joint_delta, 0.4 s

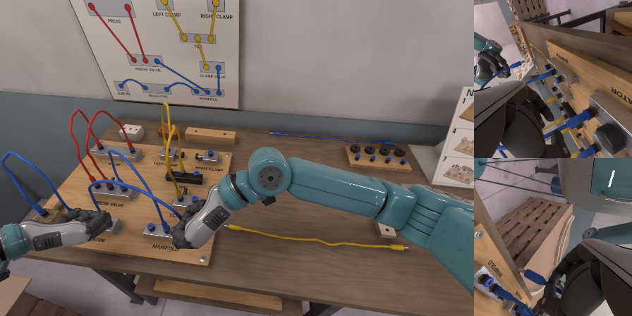R joints 55 27 -69 112 85 -51 -105, 373 80 162, 47 67 -57, -86 50 -12, 0, tips 18 37 108, 19 52 109, 7 45 62. L joints -5 42 6 109 97 -53 -137, 458 282 112, 88 -20 -44, 25 97 5, 9, tips 17 -30 107, 18 -64 108, 6 -44 74. Torso joints 347. Base. Head -7 46. Camera 135 -10 585, 69 -9 -72, -13 -99 0

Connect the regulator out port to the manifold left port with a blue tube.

R500500500499500500500500t501513492i503488491m500500500 L439589623612534471654493t500496500i500506500m500500500 B500500500
